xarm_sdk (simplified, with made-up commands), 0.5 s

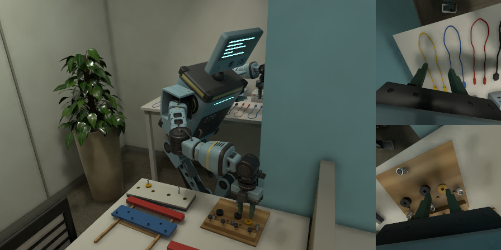R 626 -435 804, -1 1 -100, 99 12 -1, 36. L 114 521 931, -1 1 -100, -99 13 1, 50. Base. Camera 1120 -1198 1547, -67 64 -38, 71 71 -5
right.set_servo_cartesian([626.2, -435.1, 803.9, -179.7, -0.4, 97.0])
right.set_gripper_position(277)
left.set_servo_cartesian([114.3, 521.5, 930.9, 179.5, 0.3, -97.7])
left.set_gripper_position(389)
base.move(0.0, 0.0, 0.0)

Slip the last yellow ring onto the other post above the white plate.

right.set_servo_cartesian([638.6, -433.2, 788.5, -180.0, -0.1, 97.2])
left.set_servo_cartesian([114.2, 521.5, 930.9, 179.6, 0.3, -97.7])
